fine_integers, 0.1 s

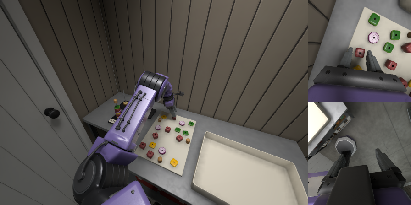R 374 -403 356, 0 0 -100, 0 -100 0, 94. L 581 505 66, 25 -27 -93, -74 -67 0, 42. Base. Head 55 36. Camera 101 72 619, 46 66 -59, 82 -58 0
37407,-40292,35613,-31409,-1,-3,9400,58123,50487,6596,26918,-11910,5198,4203,0,0,0,9567,6318

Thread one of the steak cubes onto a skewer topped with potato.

37367,-40311,35625,-31410,2,-8,9400,58067,50446,6307,26925,-11896,5206,4203,-3,0,-1,9551,6311
